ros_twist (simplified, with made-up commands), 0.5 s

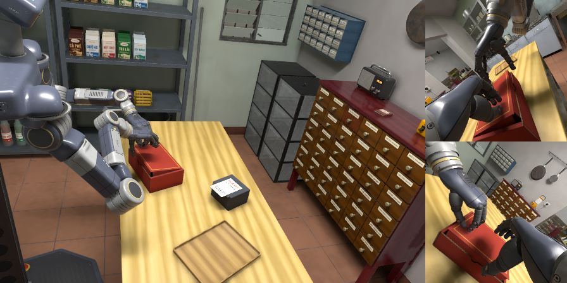R 443 -4 977, 27 3 -96, 94 20 27, 78, tips 16 -5 125, 21 88 126, 4 89 125, -12 89 122, -27 91 108. L 461 83 940, 9 -42 -91, -19 89 -42, 5, tips 14 -37 124, 21 -57 125, 4 -57 125, -12 -57 121, -27 -60 109. Base. Camera 23 -1070 1727, 50 70 -51, 85 -50 15

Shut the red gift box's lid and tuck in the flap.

right_twist: {linear: {x: 0.036, y: -0.133, z: 0.030}, angular: {x: -0.21, y: -0.47, z: -0.35}}
right_gripper: {position: 0.059}
right_thumb: {thumb_x: 0.000, thumb_y: 0.017, thumb_z: 0.002}
right_index: {index_x: 0.000, index_y: -0.018, index_z: -0.002}
right_middle: {middle_x: 0.000, middle_y: -0.015, middle_z: -0.002}
right_ring: {ring_x: 0.000, ring_y: -0.021, ring_z: 0.000}
right_little: {little_x: 0.000, little_y: -0.027, little_z: 0.001}
left_twist: {linear: {x: -0.009, y: -0.001, z: -0.049}, angular: {x: 0.00, y: 0.00, z: 0.02}}
left_gripper: {position: 0.006}
left_thumb: {thumb_x: 0.002, thumb_y: -0.002, thumb_z: 0.001}
left_index: {index_x: 0.000, index_y: 0.000, index_z: 0.000}
left_middle: {middle_x: 0.000, middle_y: 0.000, middle_z: 0.000}
left_ring: {ring_x: 0.000, ring_y: 0.000, ring_z: 0.000}
left_little: {little_x: 0.000, little_y: 0.000, little_z: 0.000}
cmd_vel: {linear: {x: 0.000, y: 0.000}, angular: {z: 0.000}}
